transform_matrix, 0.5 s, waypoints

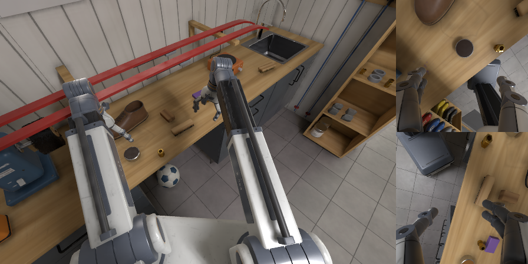R 611 0 192, -5 21 -98, 43 89 17, 82, tips 0 -54 146, 12 45 147, -12 45 147. L 424 377 214, 0 0 -100, 0 -100 0, 126, tips 0 75 145, 12 -74 147, -12 -74 147. Camera 36 5 791, 61 3 -79, 5 -100 0
right matrix: -0.902 0.430 -0.048 0.611 0.411 0.887 0.209 0.000 0.133 0.169 -0.977 0.192; gripper: 0.082; thumb: 0.000 -0.054 0.146; index: 0.012 0.045 0.147; middle: -0.012 0.045 0.147
left matrix: 1.000 0.000 -0.002 0.424 0.000 -1.000 -0.001 0.377 -0.002 0.001 -1.000 0.214; gripper: 0.126; thumb: 0.000 0.075 0.145; index: 0.012 -0.074 0.147; middle: -0.012 -0.074 0.147

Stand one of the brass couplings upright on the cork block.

right matrix: -0.690 0.718 -0.088 0.558 0.642 0.664 0.384 0.078 0.334 0.209 -0.919 0.142; gripper: 0.056; thumb: 0.000 -0.037 0.146; index: 0.012 0.035 0.147; middle: -0.012 0.035 0.147
left matrix: 1.000 0.000 -0.001 0.424 0.000 -1.000 0.000 0.376 -0.001 0.000 -1.000 0.215
